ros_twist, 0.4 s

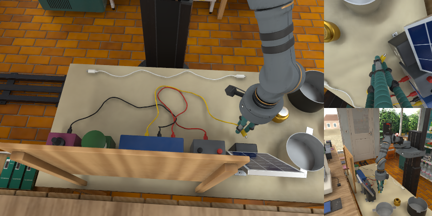R 542 385 58, 3 3 -100, 94 33 3, 19. Base. Camera 866 170 776, -43 -9 -90, -20 98 0

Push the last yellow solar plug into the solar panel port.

twist: {linear: {x: 0.023, y: 0.002, z: -0.006}, angular: {x: 0.00, y: -0.03, z: -0.85}}
gripper: {position: 0.000}
cmd_vel: {linear: {x: 0.000, y: 0.000}, angular: {z: 0.000}}
